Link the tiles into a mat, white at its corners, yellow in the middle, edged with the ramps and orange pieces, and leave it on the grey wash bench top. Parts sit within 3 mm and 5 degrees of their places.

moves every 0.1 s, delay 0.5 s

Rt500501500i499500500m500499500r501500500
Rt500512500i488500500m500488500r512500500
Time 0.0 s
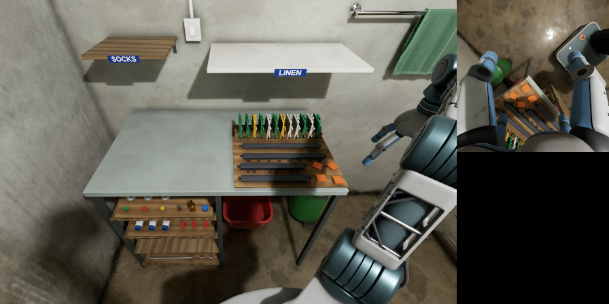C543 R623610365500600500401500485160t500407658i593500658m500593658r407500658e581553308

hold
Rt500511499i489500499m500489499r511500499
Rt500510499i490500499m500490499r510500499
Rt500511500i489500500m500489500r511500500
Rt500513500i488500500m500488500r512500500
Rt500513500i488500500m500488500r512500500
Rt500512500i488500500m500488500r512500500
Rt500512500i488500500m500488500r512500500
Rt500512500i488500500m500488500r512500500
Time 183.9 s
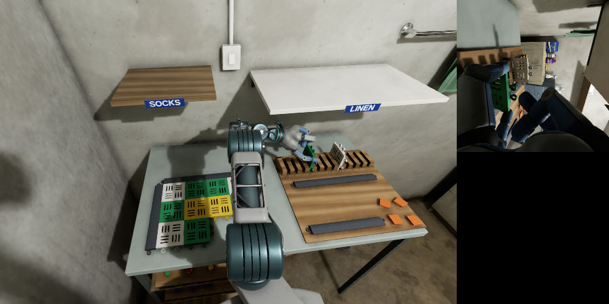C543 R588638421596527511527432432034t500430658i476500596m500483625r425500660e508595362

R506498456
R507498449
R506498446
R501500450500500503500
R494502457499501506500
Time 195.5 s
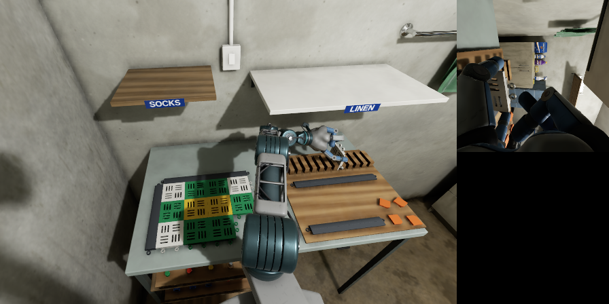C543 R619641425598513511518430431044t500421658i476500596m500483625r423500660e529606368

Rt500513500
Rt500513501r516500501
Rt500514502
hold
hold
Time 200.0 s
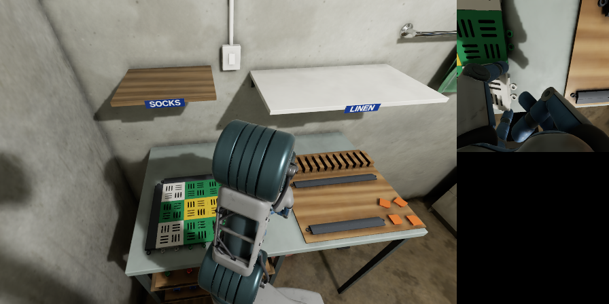C543 R537664350509600499578492438035t500429657i476500596m500483625r426500660e507551303

R502508501499498507500
R502510501499498508500
R503510502499498508500
R502509501499497507500
R502508501500498505500
R501507500500499503500
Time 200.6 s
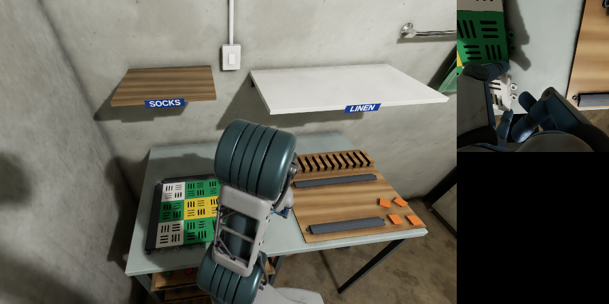C543 R537665350505600498580495440035t500429657i476500596m500483625r426500660e508552305

R500505501
R498502502500500500500
R498500503500500498500
R498499502500500497500
R498499501501500497500
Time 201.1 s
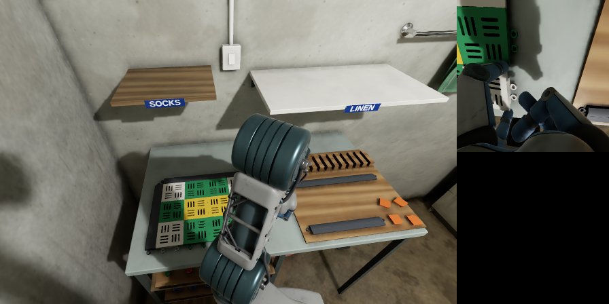C543 R537670350494600497582503443035t500429657i476500596m500483625r426500660e515553311

R499498500501500498500
hold
hold
hold
Rt500490501r497500501
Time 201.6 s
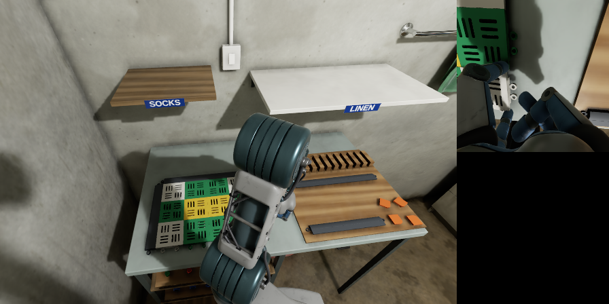C543 R537671351496600497582501443035t500429657i476500596m500483625r426500660e513554311

Rr498500501
Rt500489500
Rt500488498r496500500
Rt500491499r495500500
Rt500495500r494500499
Rr491500497
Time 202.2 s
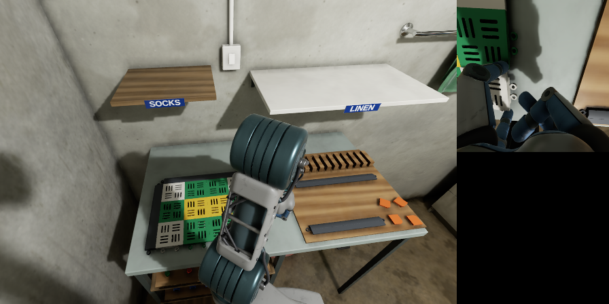C543 R537671351497600498582501443039t500425658i476500596m500483625r424500661e513553310

Rt500502500r494500497
hold
Rt500501500
hold
hold
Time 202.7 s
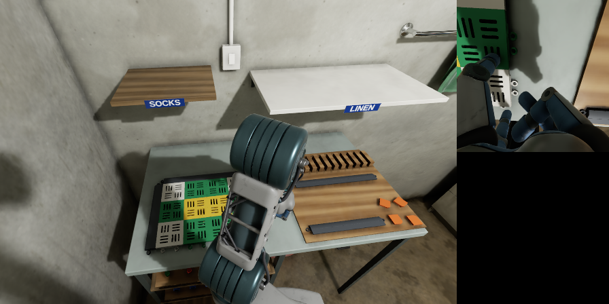C543 R537671351497600498582501443053t500411657i476500596m500483625r418500661e513553310

R500493499500501497500t500512500i533500548m500537527r510500500
R500485497500502495500i569500562m500562532r511500499
R502477495501501493500t500511499r510500499
R506474495501500492500t500511499r510500499
R512479497501496494500t500512500r512500500
R517487498500492497500t500513500i507500501r512500500
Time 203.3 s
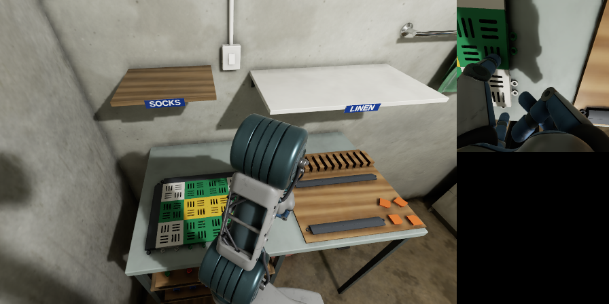C543 R537670351498600498582500442053t500415658i478500603m500488630r415500658e512553309

R524494499499488499500t500513500r512500500
R528497499499485500500t500512500r512500500
R531499499499483501500t500512500r512500500
R533499499499482501500t500511500r512500500
R534498499499481501500t500505500r512500500
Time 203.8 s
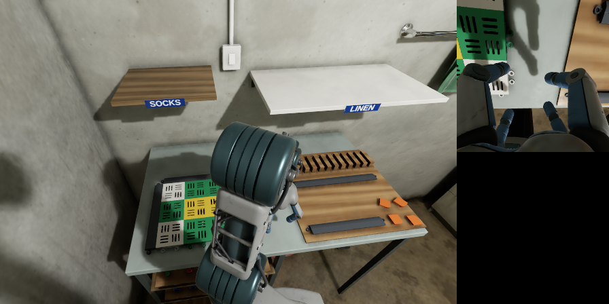C543 R541659349509600500584492446090t500436657i544500657m500544657r433500657e506550301

R534497499499481501500t500504500r505500500
R534497499499481501500r505500500
R534498499499481501500t500503500i496500500m500496500
R534498499499480501500t500506499i491500498m500490498r509500498
R534498499499480501500t500501500i501500500m500501500r502500500
